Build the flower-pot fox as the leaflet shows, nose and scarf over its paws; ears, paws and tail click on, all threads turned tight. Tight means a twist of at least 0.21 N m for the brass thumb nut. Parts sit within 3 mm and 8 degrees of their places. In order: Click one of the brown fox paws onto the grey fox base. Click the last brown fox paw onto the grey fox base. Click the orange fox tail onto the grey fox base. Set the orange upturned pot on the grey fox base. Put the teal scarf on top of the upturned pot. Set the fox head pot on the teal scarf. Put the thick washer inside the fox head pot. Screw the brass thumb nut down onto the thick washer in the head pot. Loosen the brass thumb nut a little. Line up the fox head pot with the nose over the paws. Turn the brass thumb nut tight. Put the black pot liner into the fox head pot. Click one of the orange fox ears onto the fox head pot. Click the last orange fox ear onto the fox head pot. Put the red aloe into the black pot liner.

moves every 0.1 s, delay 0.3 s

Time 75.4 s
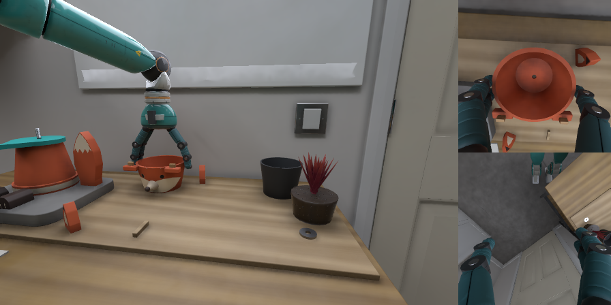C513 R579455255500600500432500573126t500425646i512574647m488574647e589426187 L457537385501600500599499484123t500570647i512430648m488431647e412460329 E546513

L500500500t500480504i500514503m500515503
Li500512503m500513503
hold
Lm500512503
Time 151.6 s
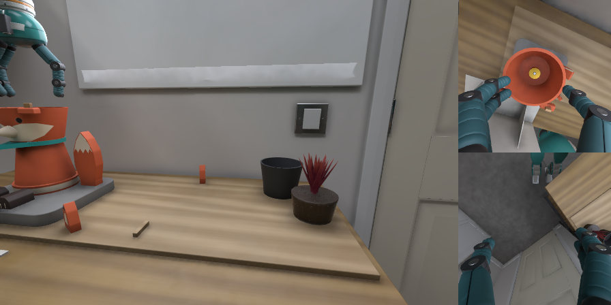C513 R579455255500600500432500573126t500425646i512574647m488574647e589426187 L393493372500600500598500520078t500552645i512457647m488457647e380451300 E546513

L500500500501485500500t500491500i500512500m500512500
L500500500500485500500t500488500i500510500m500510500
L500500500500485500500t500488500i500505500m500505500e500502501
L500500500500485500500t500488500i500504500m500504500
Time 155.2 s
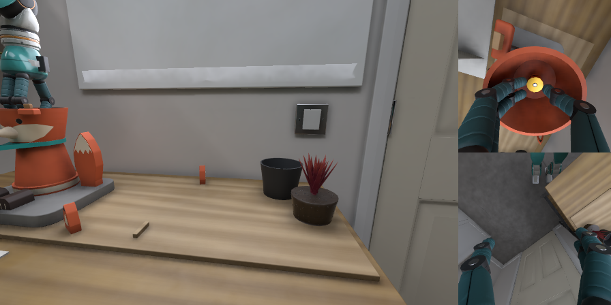C513 R579455255500600500432500573126t500425646i512574647m488574647e589426187 L393509371500600500488500599025t500521645i512480646m488479646e379451298 E546513

L500503500
hold
L500501500
L500502500
L500504500t500497500i500504500m500504500
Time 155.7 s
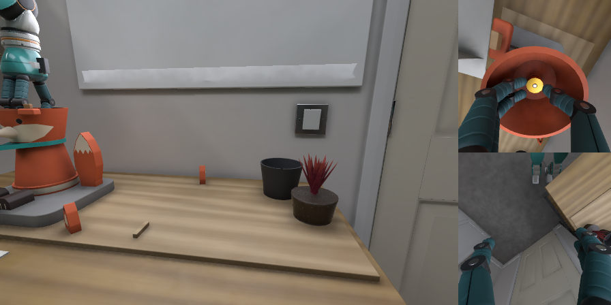C513 R579455255500600500432500573126t500425646i512574647m488574647e589426187 L393510371500600500488500599025t500521645i512480646m488479646e379451298 E546513

Lt500496500i500505500e499505500
L500501500t500496500m500504500
Lt500501500i500501500m500499500
Lt500497499i500501499m500501499
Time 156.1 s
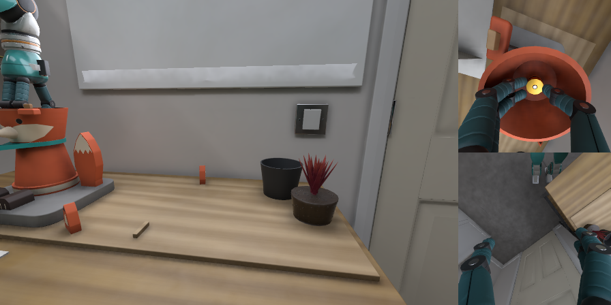C513 R579455255500600500432500573126t500425646i512574647m488574647e589426187 L393511371500600500488500599022t500520645i512481647m488481646e379451298 E546513

Lt500496498i500502499m500502499
L500501500500503500500m500503499
L500501500500519500500t500495498i500503499m500503499
L500501500499535500500i500503499m500503499
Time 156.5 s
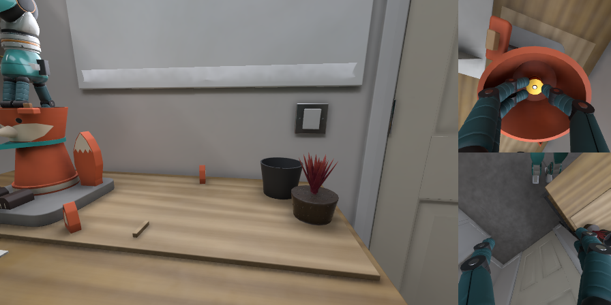C513 R579455255500600500432500573126t500425646i512574647m488574647e589426187 L393511371500600500488500599018t500518645i512484646m488483646e379452298 E546513

L500501500499543500500t500496499i500503499m500503499
L501501500499546500500t500496499i500503499m500503499
L501501500500546500500t500496499i500504499m500504499e499504500
L501501500499542500500
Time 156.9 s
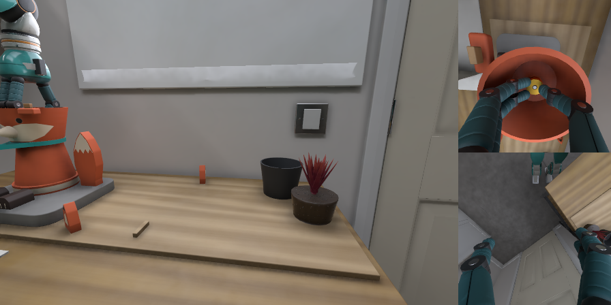C513 R579455255500600500432500573126t500425646i512574647m488574647e589426187 L393511372500600500531500595011t500514643i512486645m488485645e379452299 E546513

L500501500499526500500t500496499
L500501499500510500500
hold
hold
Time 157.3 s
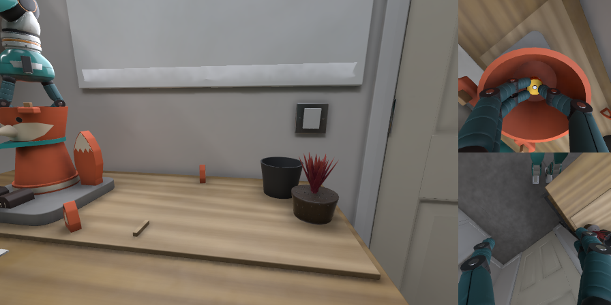C513 R579455255500600500432500573126t500425646i512574647m488574647e590426187 L393510372499600500575501566011t500514643i512486646m488485645e379452299 E546513

L501505500t500493498i500505498m500506498
L501509500499504500500t500490496i500508497m500508497
L500509499499525500500t500490496i500509497m500509497
L500509499498543500500t500489495i500510496m500510496e498505499
L500509499498533500500m500511496e499504500
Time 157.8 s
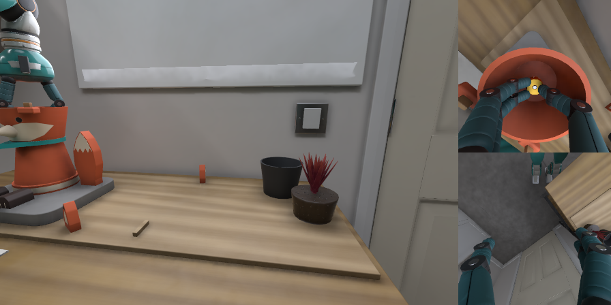C513 R579455255500600500432500573126t500425646i512574647m488574647e590426187 L393511372499600501578500563011t500514643i512486646m488485645e378452298 E546513

Lt500488495i500511496
L500509499499503500500t500487495i500512496m500512496
Lt500486494i500513495m500513495
hold
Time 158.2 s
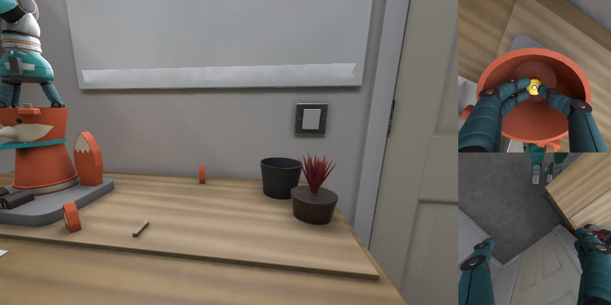C513 R579455255500600500432500573126t500425646i512574647m488574647e590427188 L393511372500600501597500524011t500513643i512486645m488485645e378453299 E546513

Lt500485494i500514495m500514495
L500510499t500484493
L500511499499504500500t500483492i500515494m500515494
L499511499499525500500
L499511499498543500500
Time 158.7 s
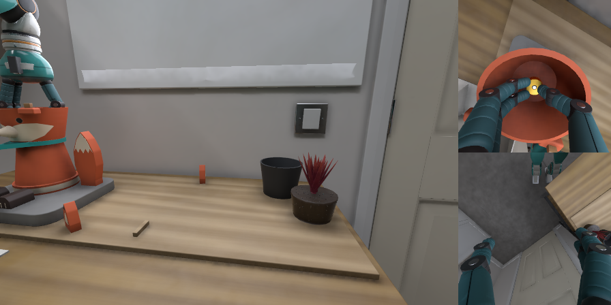C513 R579455255500600500432500573126t500425646i512574647m488574647e589426188 L393511372500600501597500523011t500513643i512486645m488485645e378453299 E546513

L499511499498533500500
L499511499499514500500
Lt500482491i500516493m500516493
hold
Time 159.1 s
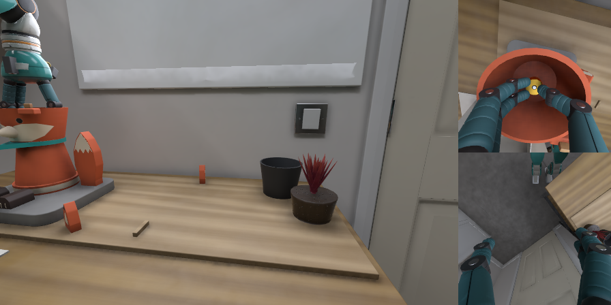C513 R579455255500600500432500573126t500425646i512574647m488574647e589426188 L393511372500600501600500491011t500513643i512486645m488485645e378453299 E546513

L499511499498504500500
L499511499498518500500i500517493e499505501
L499511499498531500500t500481491m500518493e499505502
L499511499499524500500i500518493
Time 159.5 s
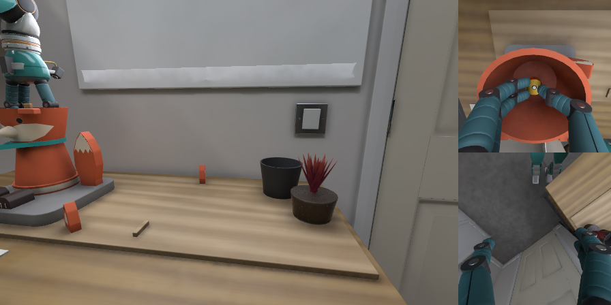C513 R579455255500600500432500573126t500425646i512574647m488574647e589426188 L393511372500600501598500479011t500513643i512485645m488485645e378453299 E546513

L499511500499510500500
hold
hold
L499503500
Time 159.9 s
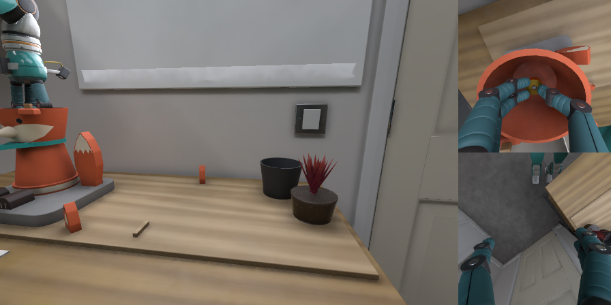C513 R579455255500600500432500573126t500425646i512574647m488574647e589426188 L393511372500600501587501451011t500513643i512485645m488484645e378454299 E546513

L499497499
L499496499t500487494i500512495m500512495
Lt500498499i500502499m500502499
Lt500507502i500495501m500495501
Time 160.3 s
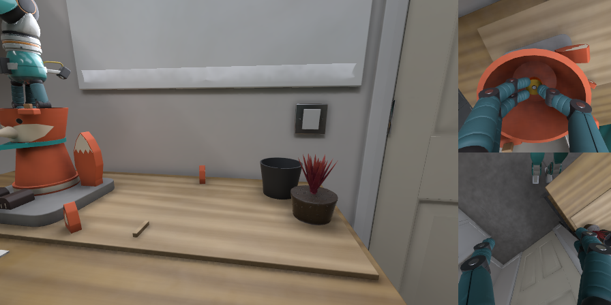C513 R579455255500600500432500573126t500425646i512574647m488574647e589426188 L393511372500600500587500451011t500513643i512486645m488485645e378454299 E546513

Lt500508502i500493501m500494501
Lt500509502i500493501
Lt500504501i500496500
Li500499500m500499500
